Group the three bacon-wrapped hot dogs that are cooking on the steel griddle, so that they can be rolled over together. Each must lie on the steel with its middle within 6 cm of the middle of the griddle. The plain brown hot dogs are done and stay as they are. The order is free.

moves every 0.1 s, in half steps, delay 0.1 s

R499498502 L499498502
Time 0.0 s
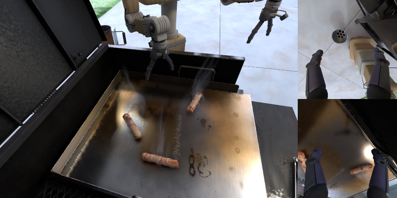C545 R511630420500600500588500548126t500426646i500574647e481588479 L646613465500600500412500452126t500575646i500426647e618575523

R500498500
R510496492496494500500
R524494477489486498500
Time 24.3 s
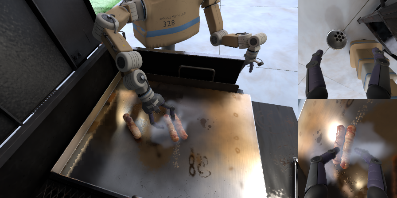C545 R515646355550584478416540462038t500472646i500527647e456570421 L646676465500600500412500452126t500575646i500426647e616639522

R425472509498494525500
R404490516499490535500
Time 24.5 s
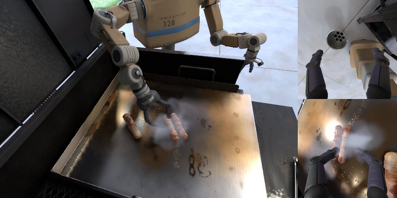C545 R508642355545587478415535461043t500470646i500529647e455567422 L646676465500600500412500452126t500575646i500426647e616639522

R392496521500488540500
R389498521501488543500e502480504
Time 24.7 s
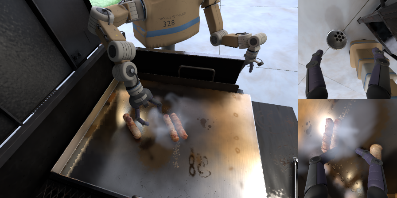C545 R498642357535591479413524457044t500469646i500530647e453564423 L645676465500600500412500452126t500575646i500426647e616639522

R392500521502488542500e503488502
R419502515501492532500e508498498
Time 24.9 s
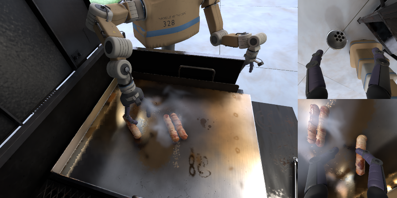C545 R486642359522595480412511454044t500469646i500530647e452562424 L646676465500600500412500452126t500575646i500426647e616639522

R447500511500494522500e509502497
R473498509501496513500
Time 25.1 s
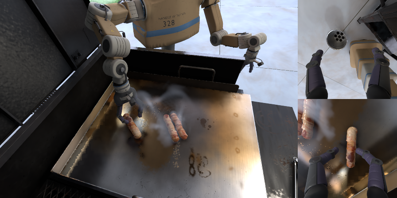C545 R478643360513597481413503451044t500469646i500530647e451561425 L645676465500600500412500452126t500575646i500426647e616639522

hold
hold
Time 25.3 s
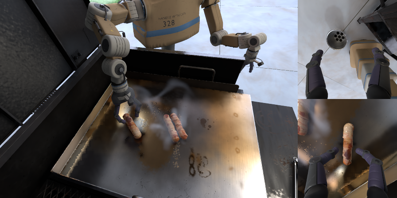C545 R476643360511598482413500450044t500469646i500530647e451561425 L646676465500600500412500452126t500575646i500426647e616639522

hold
R501506506
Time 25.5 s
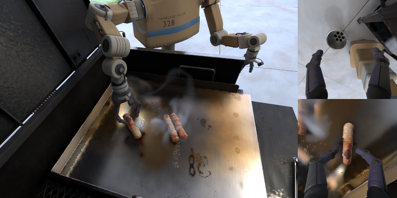C545 R476643360510598482413500450044t500469646i500530647e451561424 L646676465500600500412500452126t500575646i500426647e616639522

R500518507500502500500
R500538504
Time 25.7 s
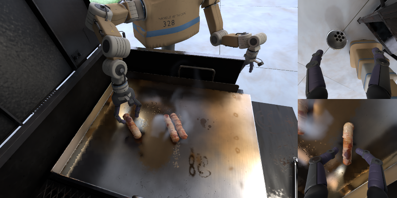C545 R476644360510598482413500450044t500469646i500530647e451561424 L646676465500600500412500452126t500575646i500426647e616639522

R502552501t500507500i500493500
R502550501t500503499i500497499
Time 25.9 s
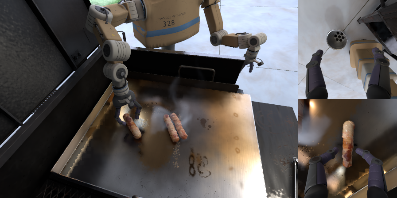C545 R476649361510598482413500451044t500469646i500530647e451563424 L646676465500600500412500452126t500575646i500426647e616639522

R501534503t500506498i500491498
R500514504t500506500i500494500
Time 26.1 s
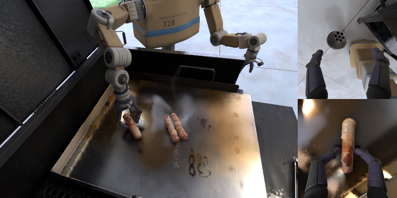C545 R476654360510598482413500451036t500473646i500526647e452566423 L646676465500600500412500452126t500575646i500426647e616639522

Rt500504500i500496500
Rt500503501i500497501
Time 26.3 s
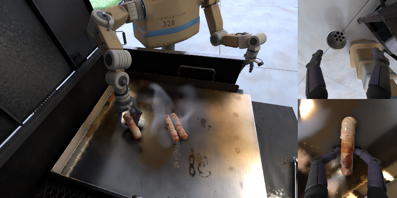C545 R476655360510598482413500451029t500477646i500522646e451568423 L646676465500600500412500452126t500575646i500426647e616639522

Rt500501500i500497500
Rt500505499i500492498
Rt500509497i500486495
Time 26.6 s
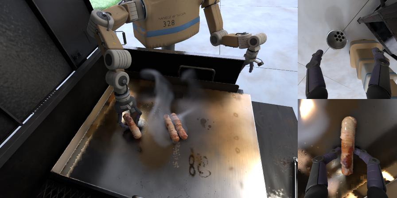C545 R476655360510598482413500451027t500478646i500521647e451568423 L646676465500600500412500452126t500575646i500426647e616639523

R502486504t500509497i500486495
R502472504t500508497
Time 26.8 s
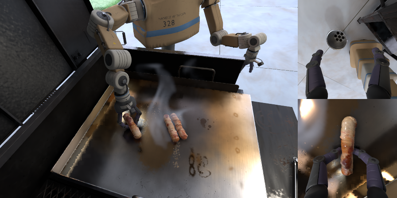C545 R476655360510598482413500451019t500481645i500517645e451568423 L646676465500600500412500452126t500575646i500426647e616639522

R502450504t500507498
R500436504i500492498
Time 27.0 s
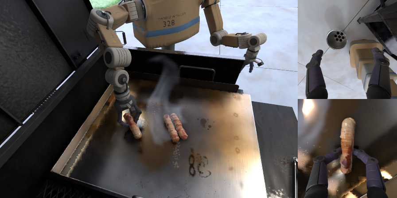C545 R476652360510598482413500451016t500482645i500515645e451566423 L646676465500600500412500452126t500575646i500426647e616639522

R501442506t500505499i500493498
R501458506t500503499i500495499
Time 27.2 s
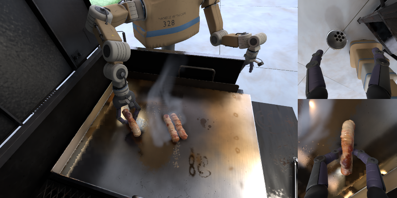C545 R476646360510598482413500451015t500483645i500515645e451563424 L646676465500600500412500452126t500575646i500426647e616639523

R501476503t500502500i500496499
Rt500501500i500498500
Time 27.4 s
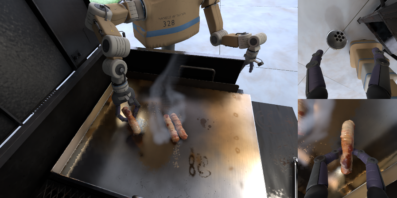C545 R476643360510598482413500451016t500483645i500516645e451561425 L646676465500600500412500452126t500575646i500426647e616639523

Ri500498500
Ri500499500
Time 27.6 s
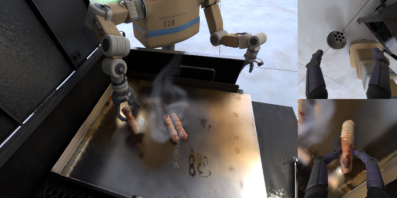C545 R476642360510598482413500451019t500481646i500517646e451561424 L646676465500600500412500452126t500575646i500426647e616639522

Rt500502500
Rt500501500
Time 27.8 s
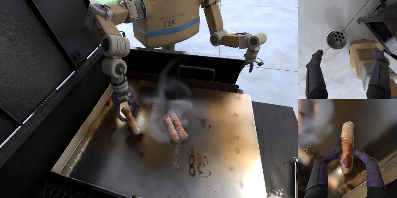C545 R476642360510598482413500451019t500482646i500518647e451561424 L646676465500600500412500452126t500575646i500426647e616639522

R509494504499502497500
R522492502501506491500i500498499
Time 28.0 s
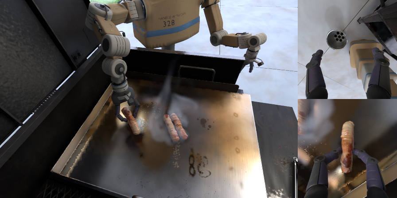C545 R476642360510598482413500451020t500481646i500518647e451561424 L646676465500600500412500452126t500575646i500426647e616639523

R544494498504512483500
R572498487508520472500
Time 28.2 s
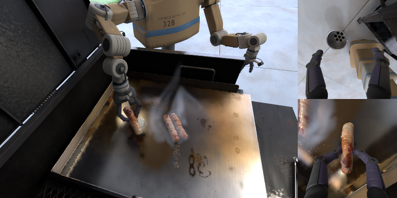C545 R479642360513597482412504453021t500481646i500518647e452561424 L646676465500600500412500452126t500575646i500426647e616639523

R595502478514526464500
R603502473515528462500
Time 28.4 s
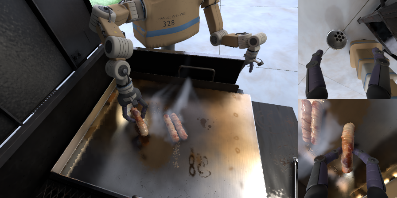C545 R488642358523596485409515461021t500481646i500519647e455563423 L645676465500600500412500452126t500575646i500426647e616639523

R595508478513524465500
R575518487510518473500
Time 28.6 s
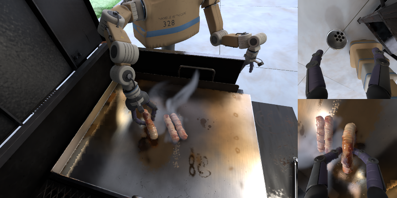C545 R498643355534593487409529471021t500481646i500519647e463567421 L646676465500600500412500452126t500575646i500426647e616639523

R551528495507512481500
R531538501
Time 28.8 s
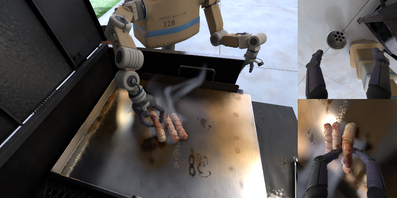C545 R506646353541591489410538478021t500481646i500519647e469571420 L646676465500600500412500452126t500575646i500426647e616639523

R516536505
R507526507
